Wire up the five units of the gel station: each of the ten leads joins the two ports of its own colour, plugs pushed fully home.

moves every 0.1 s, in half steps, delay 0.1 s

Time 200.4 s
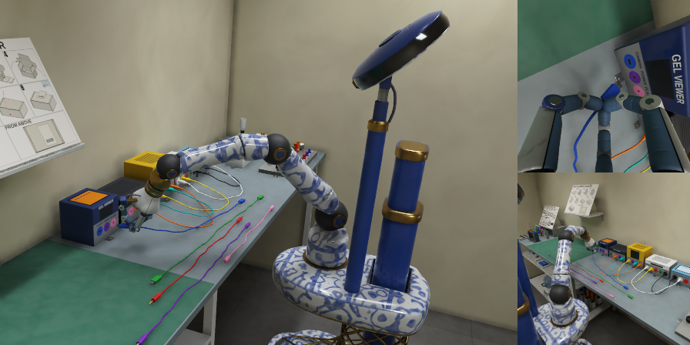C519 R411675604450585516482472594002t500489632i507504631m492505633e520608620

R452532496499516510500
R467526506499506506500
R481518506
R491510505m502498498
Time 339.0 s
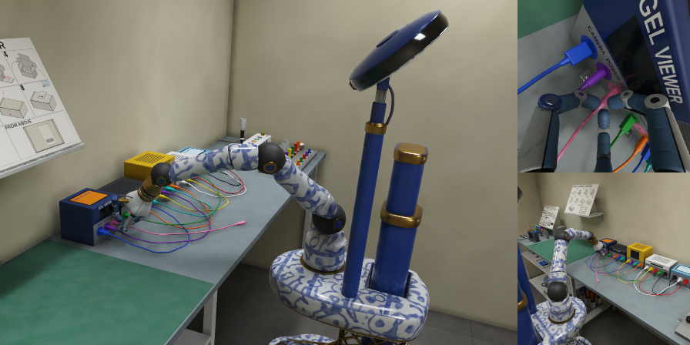C519 R402681622444580521494470595013t500485632i513507632m487507633e516611608

R508496497t500494501i502502500m497501500
R509480495t500494501i502502500m497502500
R512466497502496496500t500494501i502501500
R531464508510488487500t500499500
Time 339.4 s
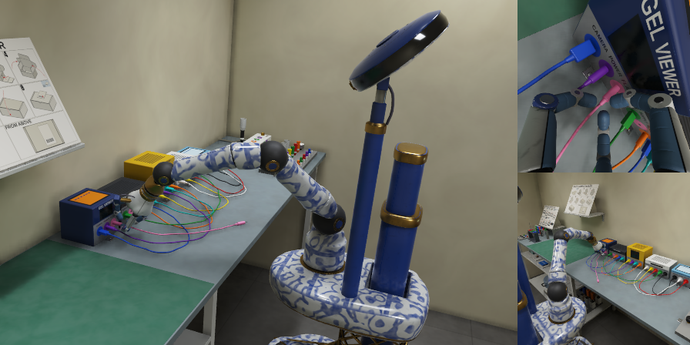C519 R403680621444580521494470595020t500481633i515509633m485508633e518610607

R548466518517478480500t500502499
R565476526521468472500
R575486531524460467500t500502500
R579494534523456462500
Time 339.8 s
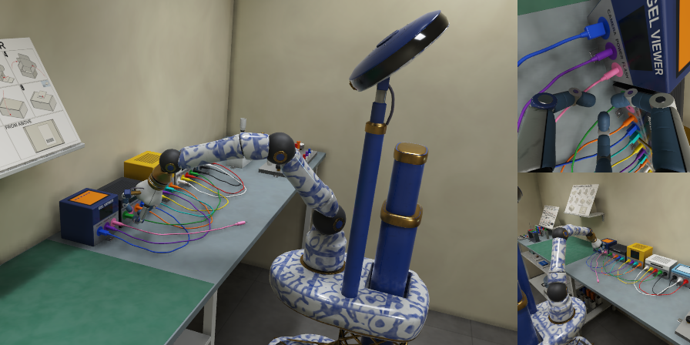C519 R414673624452585522474462589024t500479632i517510633m483510633e524603612

R581496534523456462500
R583498534521456462500
R581500534517456462500
R580500536515454461500
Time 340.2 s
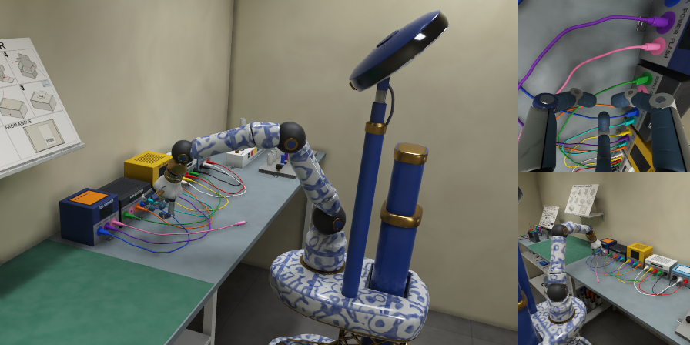C519 R432672632468592523436461567023t500480633i517510633m483510633e531597618

R580500536513454461500
R581500534511454461500
R581500534509452461500
R583498534505452460500
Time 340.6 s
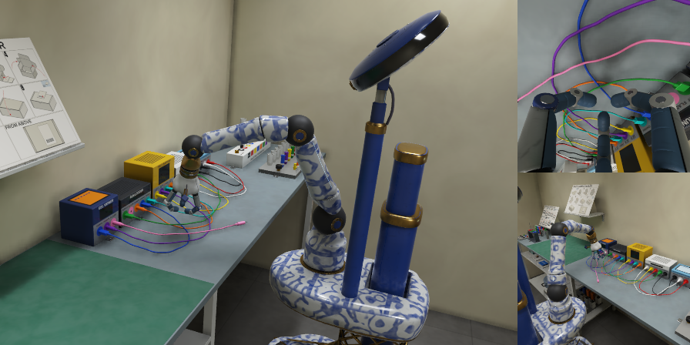C519 R450672639487596524409479536023t500480633i517510633m483510633e538592624

R583500534503452460500
R581502534501452460500
R580500536499454460500
R581502534497454459500
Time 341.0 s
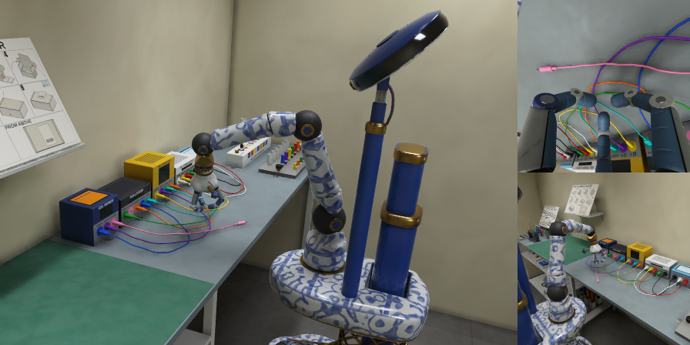C519 R469672646506597525400506499023t500480633i517510633m483510633e544589629

R579508534493454459500
R575522533491454461500
R567534530488456462500
R550542520491466471500
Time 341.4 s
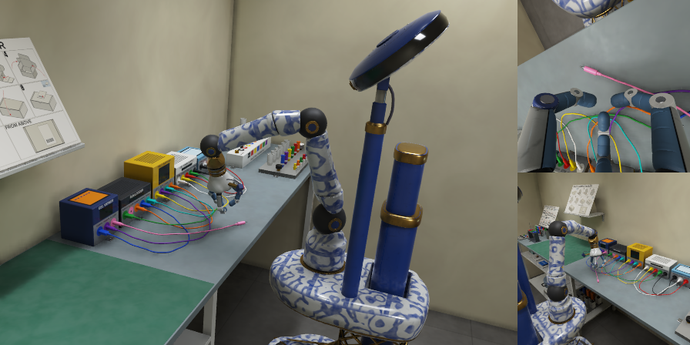C519 R485673653523594525410530468023t500480633i517510633m483510633e548588632

R531546512494478479500
R515536506
R504524502498498498500
R500514500
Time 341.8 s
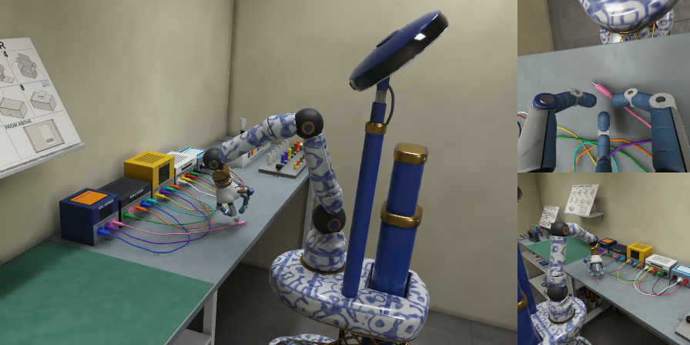C519 R495683657535590526427544448023t500480633i517510633m483510633e545589632

hold
R500502500
hold
hold
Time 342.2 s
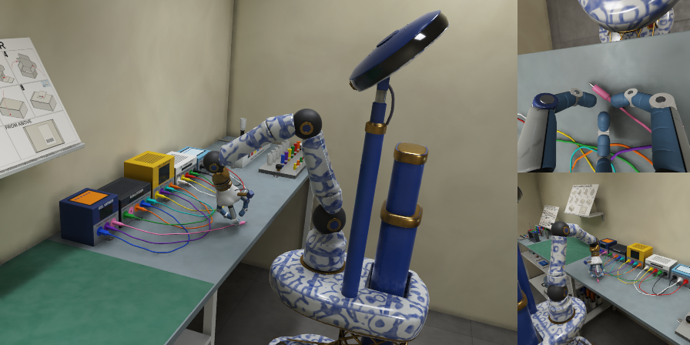C519 R495685657535590526427543447023t500480633i517510633m483510633e544589632

hold
R504508502
R508516503500502498500
R508518503
R506518501502502500500
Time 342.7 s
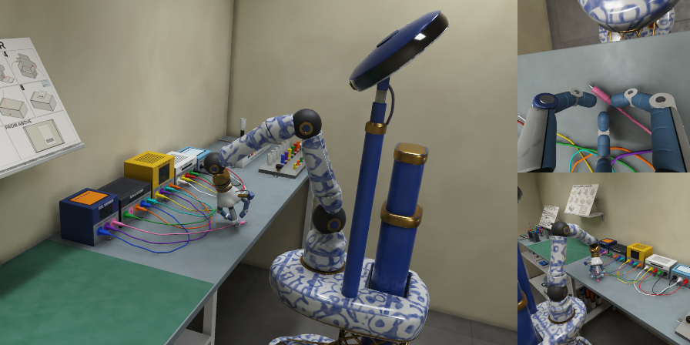C519 R496687657536590525427544448023t500480633i517510633m483510633e543589632

R502514500
R500510500500500500500
R500506500
hold
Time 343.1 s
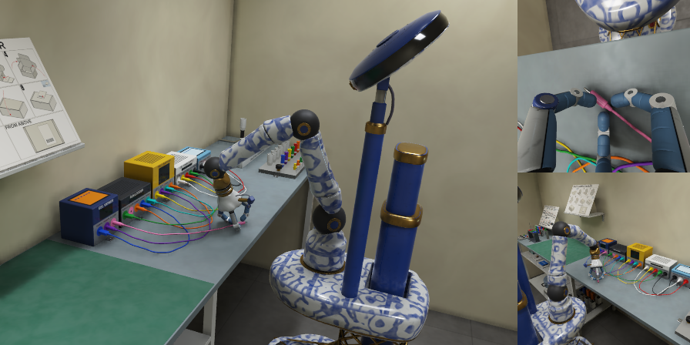C519 R496691657536590526427544448023t500480633i517510633m483510633e542590632

Rt500503500i498499500m502499500
Rt500505500i496498501m504498501
Rt500505500
Rt500504500i496498500m504498500
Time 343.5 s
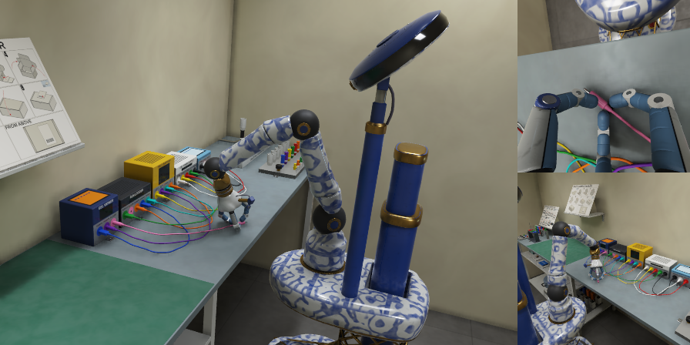C519 R496691657536590526427544448017t500483632i515508633m485508633e542590632

Rt500503500i495497499m505497499
Rt500503501i495497500m505497500
Rt500503501m501499500
Rt500503501m500500499
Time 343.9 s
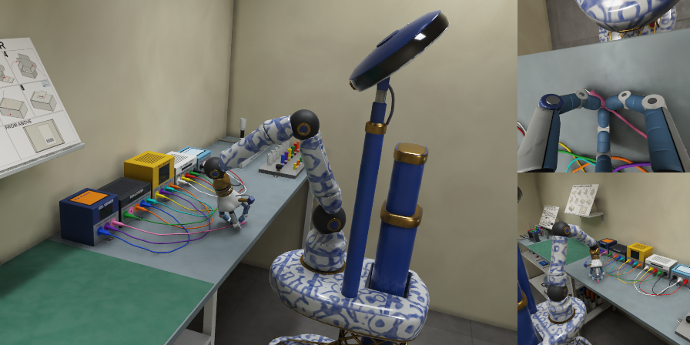C519 R496690657536590526427544448008t500487631i510506633m489506634e542590632

Rt500498501i498499499m502499498
Rt500499500i496498497m505497497
Ri496498496m506497497
R502496502t500501500i496498497
R502490500
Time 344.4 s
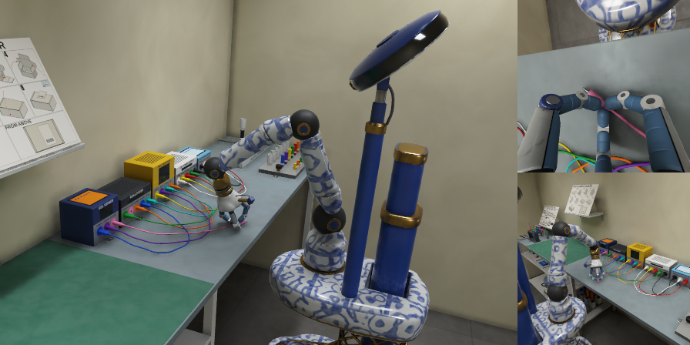C519 R496691657536590526427544448007t500488630i509505633m490505633e542590632

R500484500
R500482500t500500501m503499498
R500480500t500499501i497499498
R500478500
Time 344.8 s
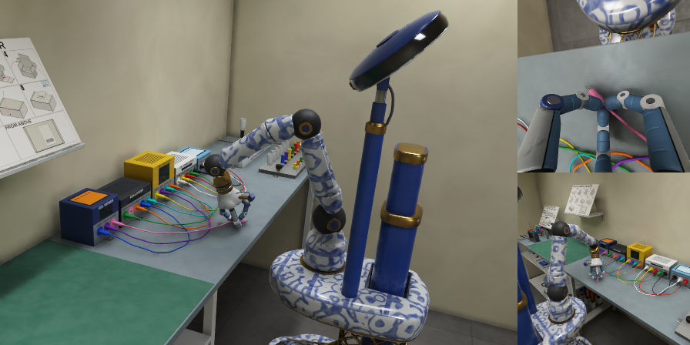C519 R496688657536590526427544448005t500488631i509504633m491505633e543589632

R500478500
R500480502
R500488500
R500496500
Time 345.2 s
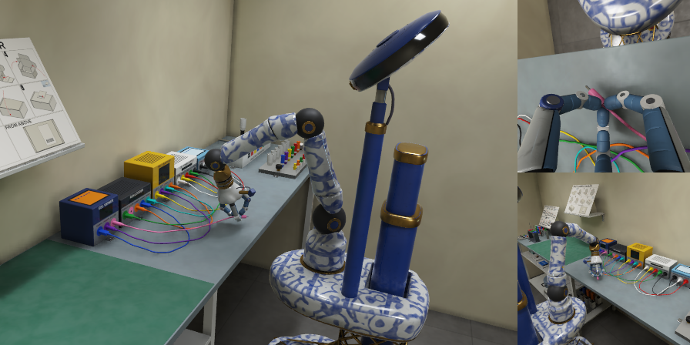C519 R496683657536590526427544448006t500488631i509504633m491504633e546589632

Ri497500498
hold
Rt500501499
hold
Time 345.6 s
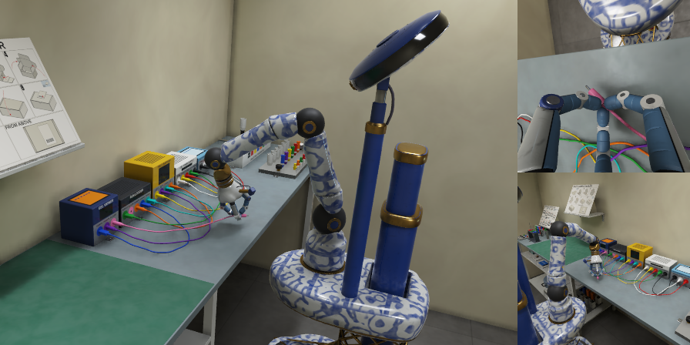C519 R496682657536590526427544448006t500488631i509504633m491504633e546589632

R500498500500498500500
R500486500496490502500
R496474500491480505500t500499501i497499498
R482466496489468507500
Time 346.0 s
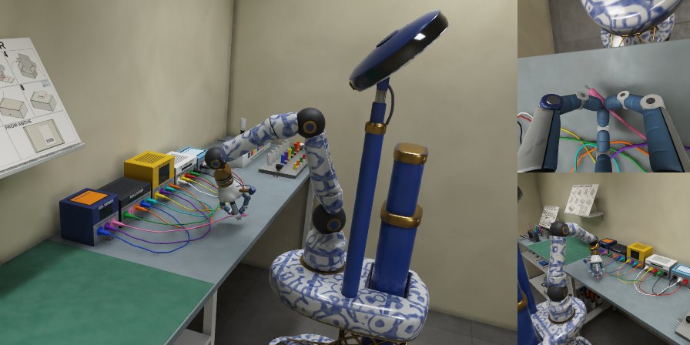C519 R496681657535590526428543445005t500488630i509504633m491504633e547588633

R465466492487456509500
R451474490487452509500
R445484489489452509500t500501500
R443490489491452509500i496499498m504499498
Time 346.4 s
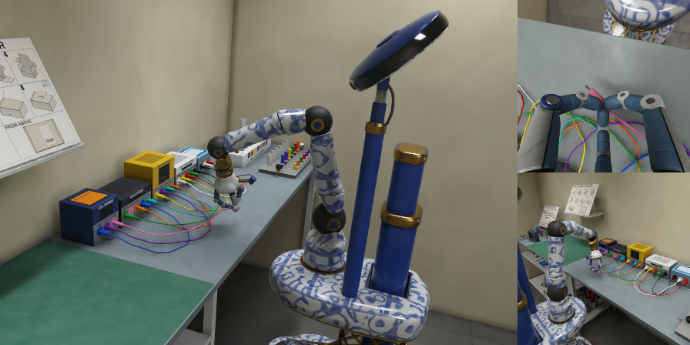C519 R490675656523594526443534425006t500487631i509504633m491504633e552587634

R443494489493452509500
R439498489495452511500
R439500487497452512500i496499497
R441498487499452510500
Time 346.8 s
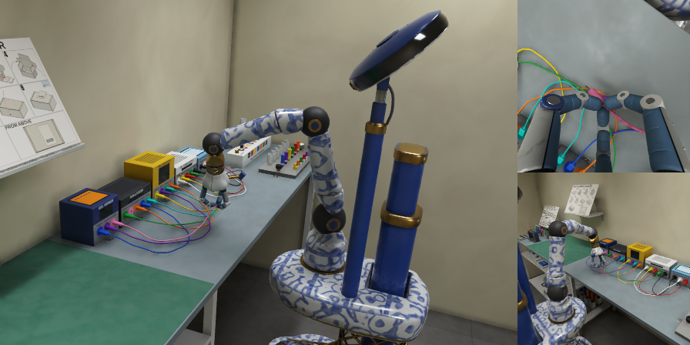C519 R475673653506597525477525406005t500488631i509504633m491504633e549588633

R441498489501452510500
R441500489503452512500
R441500487505452513500
R441500487507450511500
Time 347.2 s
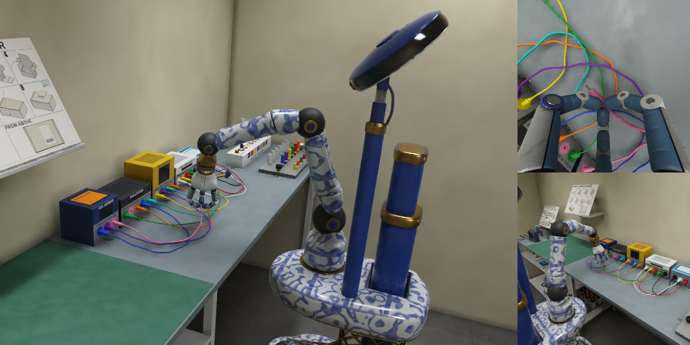C519 R461673651489596524511525404005t500488631i509504633m491504633e546588633

R441500489509452511500e485506492
R441500489511452511500
R441500487513452512500
R441500489512454514500
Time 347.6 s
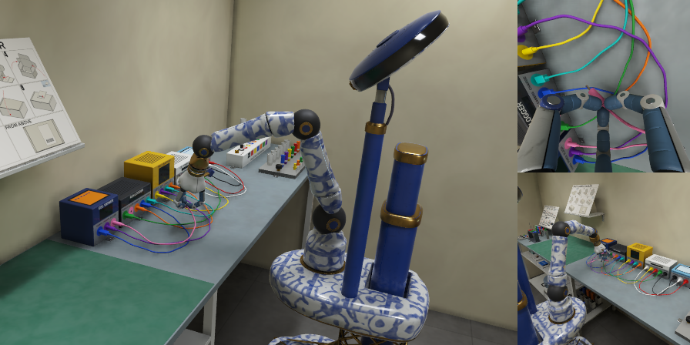C519 R447673648474594523544533416005t500488631i509504633m491504633e542590632

R441500487514454514500
R441502489519456512500
R441506489521456513500
R441512489521458513500
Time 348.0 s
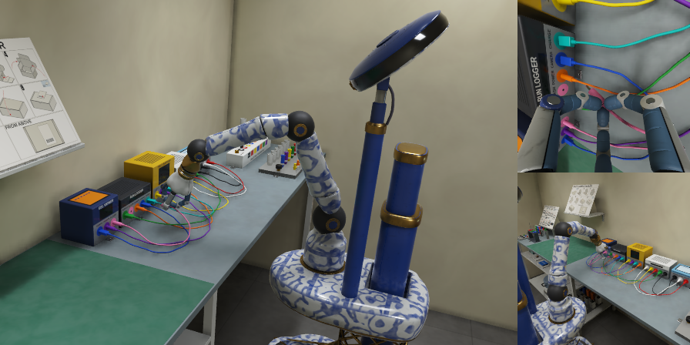C519 R434673645458588522566546441005t500488631i509504633m491504633e537592632

R441516489521460513500
R446524498517470510500
R455530505509482507500
R469526504t500501499
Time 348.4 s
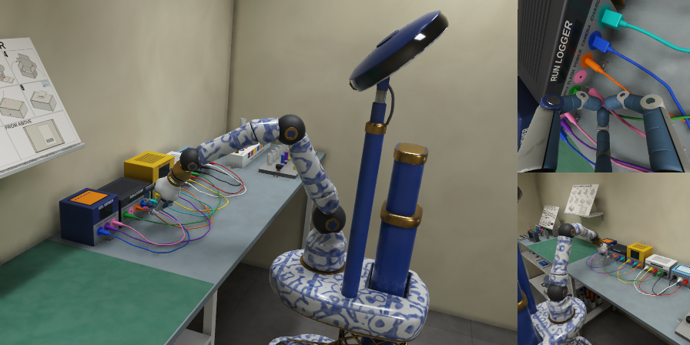C519 R420677643445581521575558470005t500488631i509504633m491504633e530595632

R483518504502498502500
R491510505t500499500i497500498m503499498
hold
Rt500500501i496499498m504499498
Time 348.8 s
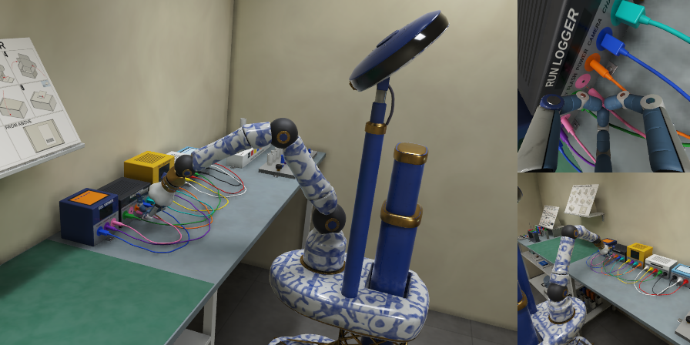C519 R416681644443580520576560474005t500489630i509504633m491504633e526598632

R500500500
hold
hold
hold
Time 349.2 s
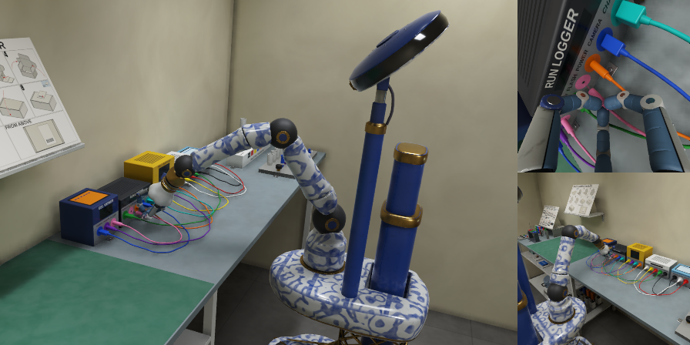C519 R415682644443580520575560473005t500488631i509504633m491504633e525598632

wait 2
R498500502500502502500t500501500
R494500503502502504500
R492500503502502504500i495498497
R492500503m505498497
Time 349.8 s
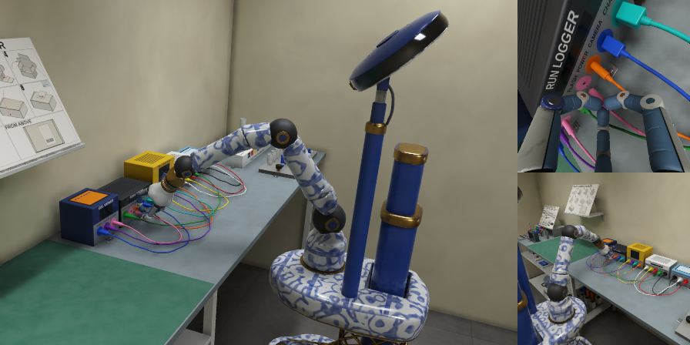C519 R415682645443579521574561473005t500489631i509504633m491504633e525598632

R492500503i496499498m504498498
R492500503
R494502503
hold
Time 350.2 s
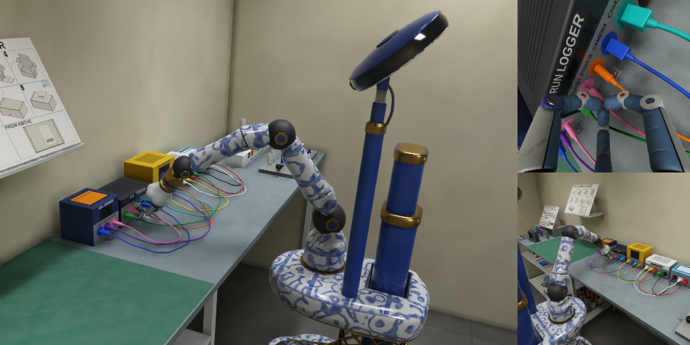C519 R413681645442578521573562473005t500489631i509504633m491504633e524599632

Ri495498497m505498497
Rt500501500
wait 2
R494500501
R490500503
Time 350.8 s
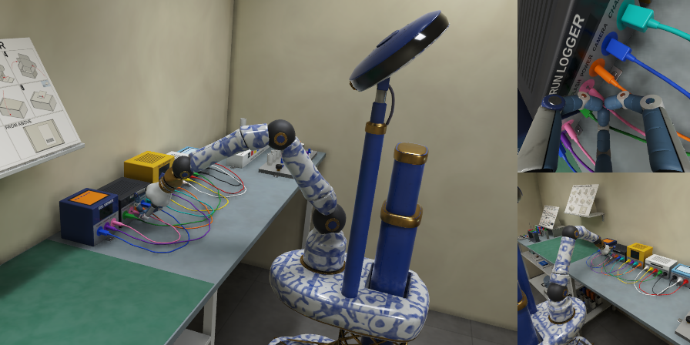C519 R413682646442578521573562473005t500490631i509505633m491505633e524599632

R487500505
R487500507
R489500505i494497496
hold
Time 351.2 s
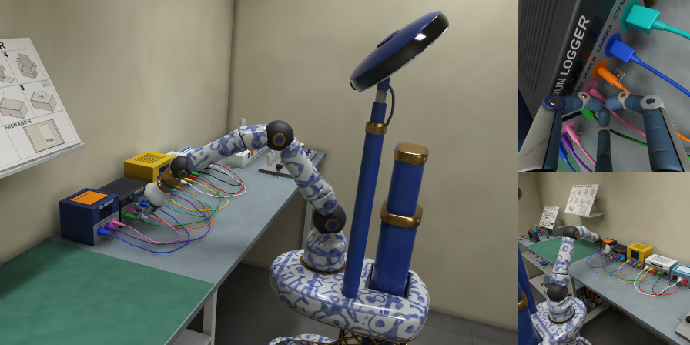C519 R411682646442578521574562473005t500490631i509506634m491506633e522600632

Rm506496496
hold
hold
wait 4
R489502507t500502498i492495494m508495494
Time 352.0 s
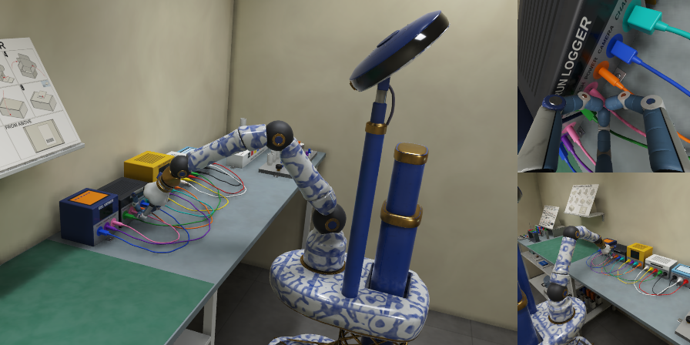C519 R411681646442578521574562473005t500490631i509506633m491506633e522601632

R483502508t500509494i483490486m517490486
R479500510t500515488i475485474m525485474
R479500508t500516487i471483468m528484468
R479500508m529483468
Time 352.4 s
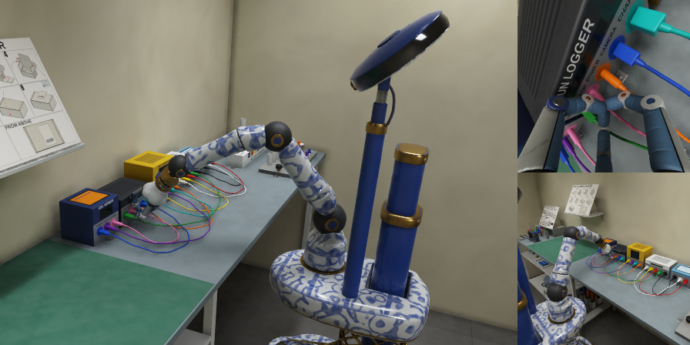C519 R410682646442579521574561473001t500497628i509506633m491506633e521601633

Rt500512489
Rt500512489i470482468
Rm530482468
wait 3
R491500505t500510491i472483472m528483472
R500500500t500509492i473484474m526484474
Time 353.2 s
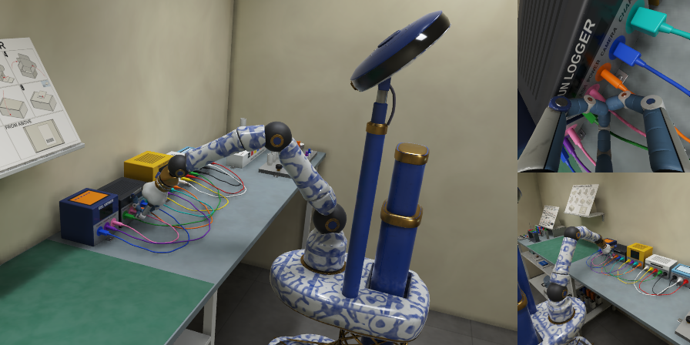C519 R410682646442579521574561473000t500498628i509506633m491506633e521602633

R502502500t500505495i479488481m521488481
Rt500496501i492496493m508496493
R498500502t500490504i502502499m498502499
Ri504503499m496503499
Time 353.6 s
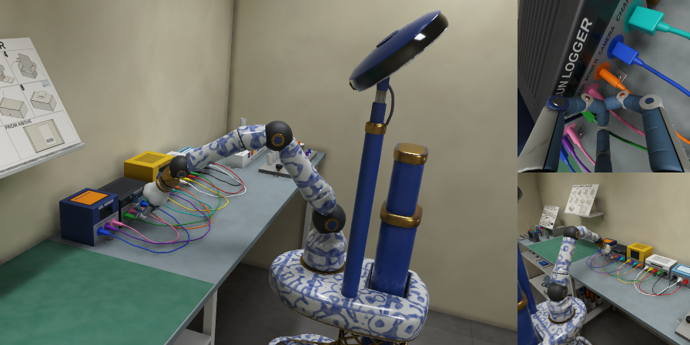C519 R410682646442578521573562473001t500494629i509504633m491504633e522601632

Rt500492504i504504500m496504500
Rt500496502i504503500m496503500
Rt500499500
Rt500499500i504503501m496503501
R504500498
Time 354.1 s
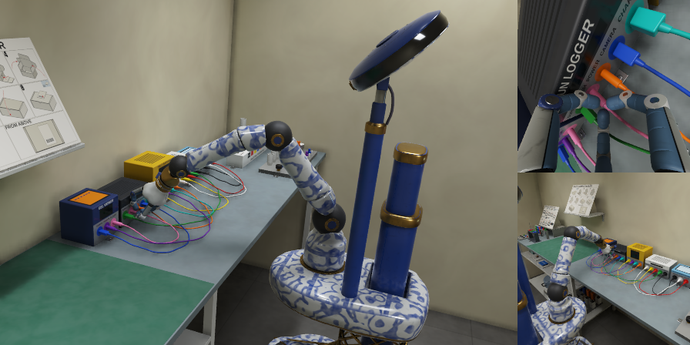C519 R410682647442578522573562473011t500486633i511506631m488506631e522601632

R508500497t500497500i506504502m495504502
R510500497i506504502m495504502
R510498497t500497500i506505502m494505502
R515480496t500497500i507505501m494505501
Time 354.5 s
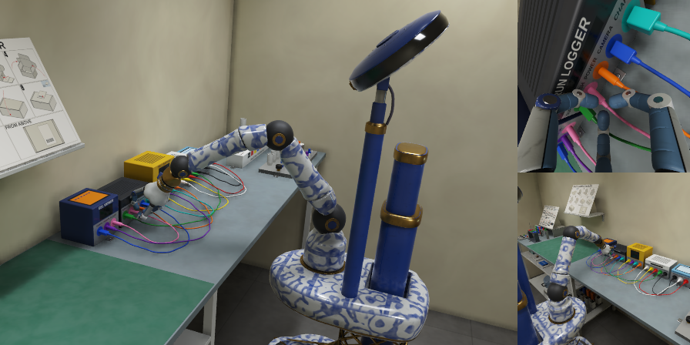C519 R411681646442578521573562473019t500483633i516509632m485508632e523600632

R521458492498500498500m495505501
R544446485497500492500i502501500m498501500
R567442478494500483500i497498500m502498500
R582444472492500479500
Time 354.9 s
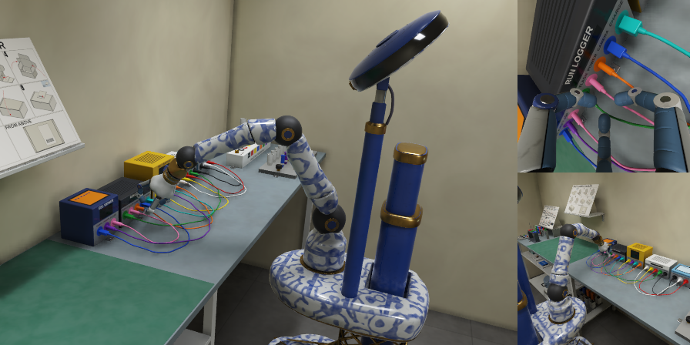C519 R419672643445581520576559472029t500480633i521513633m480513633e529596633

R586448470492500479500t500496500i501500500m499500500
R586450470492498479500t500490500i507504500m493504500
R586452470493500477500t500486503i512507504m488507504
R586452470493500477500t500486508i515508510m485508510
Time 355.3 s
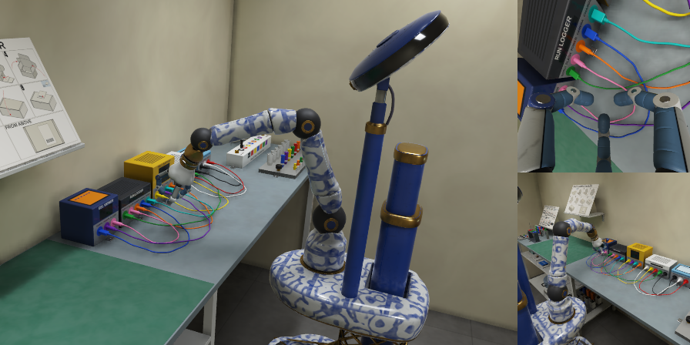C519 R438661637458589515584545469036t500473633i523513633m478513633e543590634

R584452472493500477500t500485512i515508512m485508512
R571460476494500479500t500487510i513507509m487507509
R552470482496500485500i507504504
R534480488495500489500
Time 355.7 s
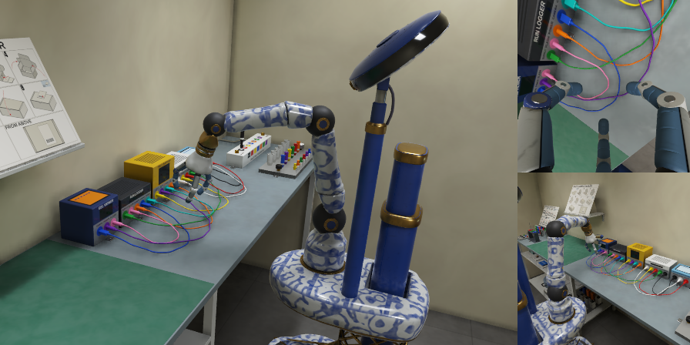C519 R454653631470595511589532467073t500457645i539522645m461522645e554586634

R521486492497500492500
R511494495t500498500
Rt500498500
R502500500
